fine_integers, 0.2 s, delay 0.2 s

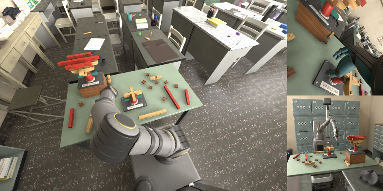R 458 212 165, 0 -2 -100, 99 -11 0, 45, tips 13 10 104, 18 68 105, 3 68 105. Base. Head -17 55. Camera 8 138 767, 55 -17 -82, -30 -96 0
45771,21176,16521,23331,20829,-224,4548,1272,1021,10435,1765,6822,10534,321,6836,10516,0,0,0,-2995,9575

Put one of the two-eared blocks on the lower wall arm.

44033,24275,14362,19440,24513,-136,4539,1293,1041,10435,1763,6842,10535,324,6846,10514,1,12,-1,-2995,9575
